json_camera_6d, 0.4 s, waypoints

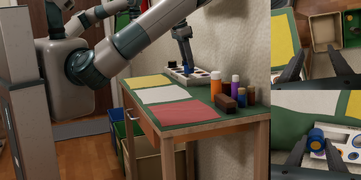R 232 -112 1399, 29 91 30, -21 -24 95, 43. L 15 -215 1731, 9 96 27, -22 -25 94, 60. Base. Camera 1176, -9 -96 -27
{"right": {"position": [0.232, -0.112, 1.399], "rotation": [-0.934, 0.337, -0.123, -0.213, -0.242, 0.947], "gripper": 0.043}, "left": {"position": [0.015, -0.215, 1.731], "rotation": [-0.972, 0.143, -0.187, -0.218, -0.246, 0.945], "gripper": 0.060}, "base": [0.000, 0.000, 0.000]}

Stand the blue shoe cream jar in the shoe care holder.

{"right": {"position": [0.217, -0.145, 1.524], "rotation": [-0.933, 0.339, -0.122, -0.214, -0.247, 0.945], "gripper": 0.035}, "left": {"position": [0.015, -0.215, 1.731], "rotation": [-0.972, 0.143, -0.187, -0.218, -0.245, 0.945], "gripper": 0.060}, "base": [0.000, 0.000, 0.000]}
